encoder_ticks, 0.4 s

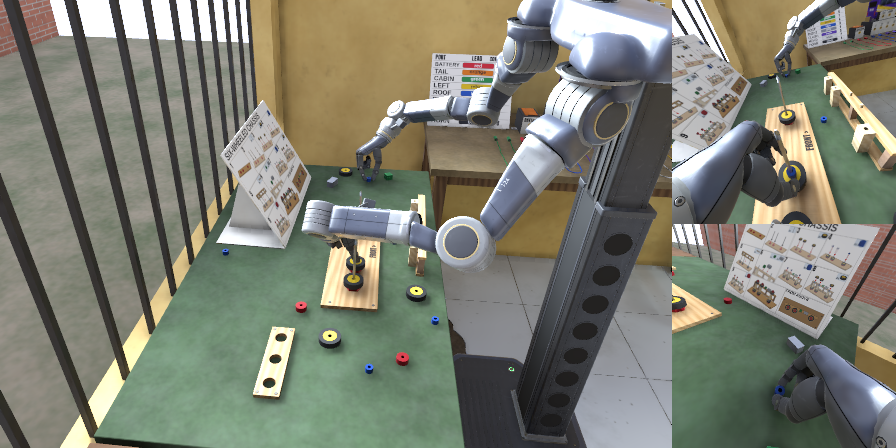R joints 75 46 -66 40 94 -68 -62, 454 -446 22, -7 42 -91, 96 26 5, 4, tips 15 32 124, 16 60 126, 7 44 68, -10 41 60, -22 40 54. L joints 24 44 -62 52 86 -77 -57, 470 47 64, -39 -16 -91, -26 96 -6, 24, tips 15 -20 125, 15 -74 126, 7 -43 74, -10 -40 66, -22 -39 59. Torso joints 680. Base. Camera 424 1051 776, 8 -84 -53, -99 -10 1
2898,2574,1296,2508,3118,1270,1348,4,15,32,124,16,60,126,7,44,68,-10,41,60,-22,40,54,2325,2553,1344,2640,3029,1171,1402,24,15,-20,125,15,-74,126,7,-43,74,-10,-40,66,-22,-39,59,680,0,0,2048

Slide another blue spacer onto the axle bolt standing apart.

2981,2534,1211,2765,3044,1276,1526,0,15,37,123,16,55,124,7,44,67,-10,41,60,-22,40,55,2378,2613,1342,2800,3047,1097,1553,24,15,-20,125,15,-73,125,7,-43,74,-10,-40,66,-21,-39,60,681,0,0,2048
